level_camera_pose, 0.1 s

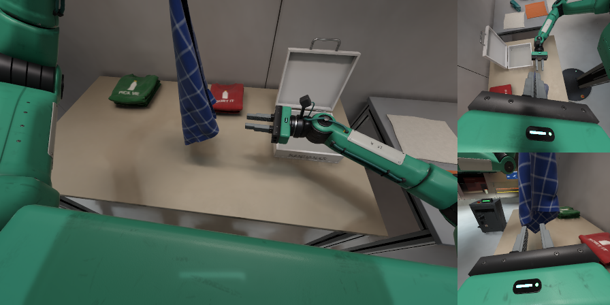R 66 407 402, -98 6 20, 19 -14 97, 26. L -86 70 446, 72 69 -9, -33 22 -92, 2. Base. Head 8 55. Camera 1470, 0 82 57, 100 0 0
R517602350402506520519486597026 L478517361572569491467522408002 B500500500 E500500

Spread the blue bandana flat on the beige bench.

R515601350402505519519486597026 L479517361572568486462523411005
